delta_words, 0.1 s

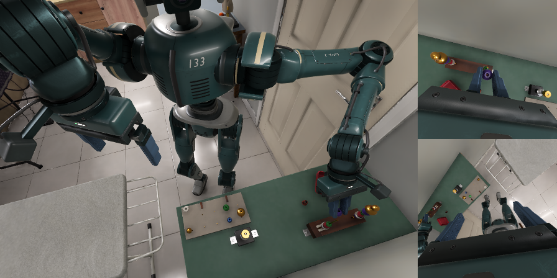R -175 288 180, 0 100 0, -96 0 29, 110. L 324 592 139, 14 86 -49, -97 0 -26, 22. Base. Camera 1609, -6 82 56, 100 8 0

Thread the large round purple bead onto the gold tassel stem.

R right 0 L right 1 down 1 near 5 close 22
